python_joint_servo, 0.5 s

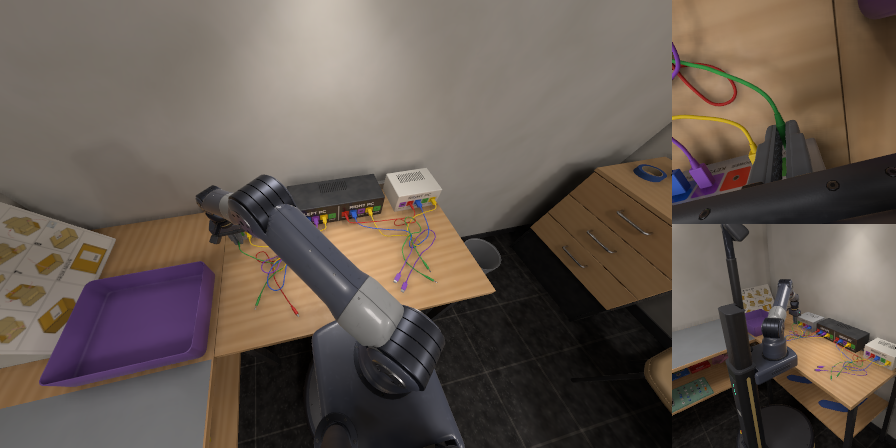R joints -40 71 45 0 64 36, 539 405 61, 0 0 -100, -7 100 0, 7. Torso joints 552. Base. Head -12 53. Camera 14 140 770, 59 -12 -80, -20 -98 0
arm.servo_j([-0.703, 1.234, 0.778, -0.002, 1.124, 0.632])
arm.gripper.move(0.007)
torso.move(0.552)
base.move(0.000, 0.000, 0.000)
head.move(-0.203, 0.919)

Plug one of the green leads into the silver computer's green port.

arm.servo_j([-0.698, 1.258, 0.750, -0.010, 1.125, 0.630])
arm.gripper.move(0.000)
